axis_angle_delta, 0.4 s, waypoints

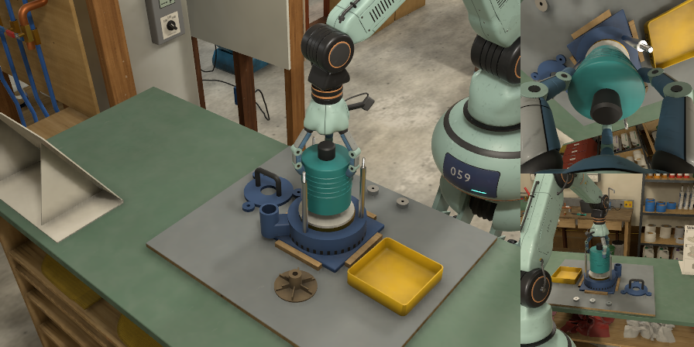R 490 -134 1065, 0 0 -100, 84 54 0, 95, tips 0 -57 147, 48 27 147, -47 27 146. Camera 1331 508 1802, -58 -57 -58, -67 74 -6

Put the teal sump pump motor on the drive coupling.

position: 0.0 0.0 -0.5; rotation: 0.12 0.05 0.99 0.9; gripper: 8.0; thumb: 0.0 4.3 -1.0; index: -5.6 -3.2 -2.8; middle: 5.6 -3.2 -2.9
